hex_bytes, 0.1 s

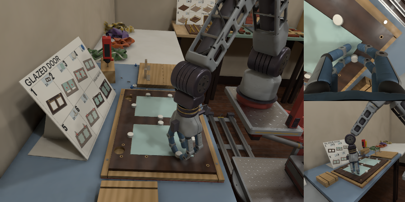R 125 490 509, 6 100 3, 58 -1 -81, 13, tips 19 -14 147, 18 15 147, -18 15 147, -18 -16 147. Base. Camera 1356, 3 53 85, 100 -5 0

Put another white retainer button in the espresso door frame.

80780480C800800800E5C800800800800800800800800800800800800800800800
